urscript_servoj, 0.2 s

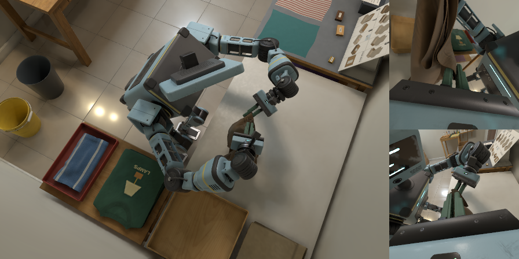R joints 140 40 -62 72 149 -92 135, 497 -152 453, -23 87 -43, 97 26 0, 5. L joints 131 17 -69 77 -36 80 -44, 461 -62 329, -49 -73 -48, -87 47 17, 9. Torso joints 297. Base. Camera 556 -629 1543, -21 31 -93, 88 47 -4
servoj([2.4498, 0.6987, -1.0764, 1.2597, 2.5971, -1.6042, 2.3531]) # right
rq_move(244) # right
servoj([2.2875, 0.2980, -1.2013, 1.3484, -0.6286, 1.3875, -0.7691]) # left
rq_move(235) # left
set_torso([0.297])
set_base([0.000, 0.000, 0.0000])

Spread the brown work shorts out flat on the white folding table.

servoj([2.4146, 0.7149, -1.0807, 1.2940, 2.5725, -1.5642, 2.3427]) # right
rq_move(245) # right
servoj([2.3516, 0.2945, -1.2340, 1.3105, -0.6828, 1.4501, -0.7660]) # left
rq_move(255) # left
